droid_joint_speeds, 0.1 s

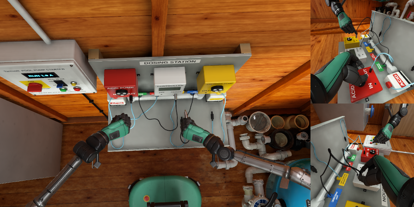R joints 97 51 -127 115 154 20 -128, 504 -74 223, 82 6 -57, -1 100 10, 0, tips 13 38 124, 17 56 125, 7 44 67, -10 41 59, -22 40 53. L joints 61 73 -76 113 87 -22 -76, 519 203 259, 77 0 -63, 0 100 1, 11, tips 15 -28 124, 15 -65 126, 6 -44 74, -10 -40 66, -22 -39 60. Torso joints 426. Camera 333 77 1156, 26 -2 -97, -4 -100 1

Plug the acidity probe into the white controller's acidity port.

[0.02, -0.83, 0.08, -0.32, 0.64, 0.37, -0.11, 1.00, 0.004, 0.000, 0.010, -0.007, 0.013, 0.007, 0.000, 0.000, 0.000, 0.000, 0.000, 0.000, 0.000, 0.000, 0.000, 0.01, 0.01, 0.00, 0.04, -0.06, -0.01, 0.07, 0.89, 0.000, 0.000, 0.000, 0.000, 0.000, 0.000, 0.000, 0.000, 0.000, 0.000, 0.000, 0.000, 0.000, 0.000, 0.000, -0.005]
